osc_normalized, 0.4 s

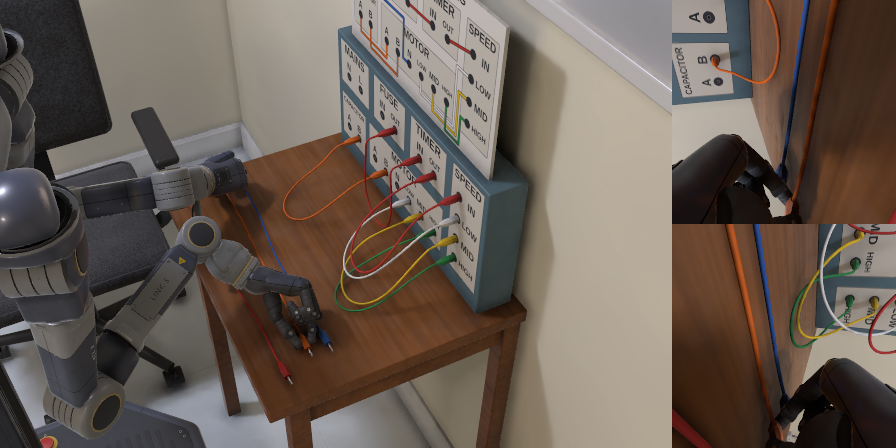R 420 -204 12, 0 -77 -64, 100 0 1, 1, tips 15 35 125, 16 59 126, 6 44 74, -10 40 66, -21 39 60. L 425 231 12, 3 77 -64, -100 4 0, 0, tips 14 -36 125, 15 -59 126, 6 -44 73, -10 -40 65, -21 -40 59. Base. Camera 137 -1064 1120, 27 67 -69, 91 -41 -3

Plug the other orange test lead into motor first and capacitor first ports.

[0.000, 0.000, 0.000, 0.000, 0.000, 0.000, 1.00, 0.006, 0.050, -0.021, 0.008, -0.046, -0.018, 0.000, 0.001, -0.022, 0.000, 0.000, -0.017, 0.003, 0.000, -0.017, 0.000, 0.000, 0.000, 0.000, 0.000, 0.000, 1.00, 0.004, -0.032, -0.010, 0.006, 0.027, -0.010, 0.000, -0.001, -0.014, 0.000, 0.000, -0.014, 0.006, -0.007, -0.014, 0.000, 0.000, 0.000]
